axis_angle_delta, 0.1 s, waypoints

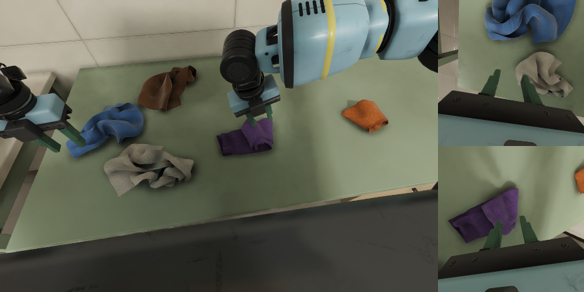R 500 -174 895, 3 -39 -92, 2 -92 39, 37. L 457 306 935, 1 0 -100, 11 -99 0, 45. Base. Head -8 58. Camera 186 -10 1284, 52 -7 -85, -14 -99 0

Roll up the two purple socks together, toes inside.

right position: 0.0 -1.2 0.4; rotation: 0.99 0.03 -0.12 8.7; gripper: 4.0
left position: 0.0 -0.1 -0.1; rotation: -0.36 0.91 0.20 0.2
base: 0.0 0.1 0.0
head: 0.1 -0.1
